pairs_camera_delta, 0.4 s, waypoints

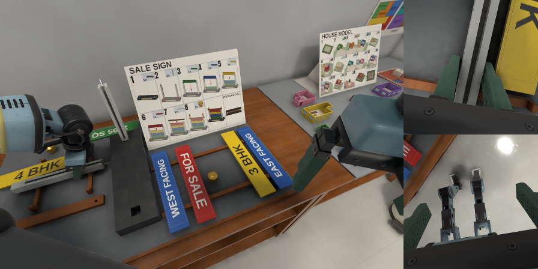R 186 71 230, -1 69 72, 97 19 -18, 110. L -410 119 612, -35 74 58, -36 -68 64, 29. Base. Head 15 46. Camera 560, 0 -69 -72

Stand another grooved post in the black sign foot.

R: position x=+0 y=+0 z=+0 | L: position x=+0 y=+0 z=+0 rotation rx=+0.0 ry=+0.0 rz=+0.0 grip=-29
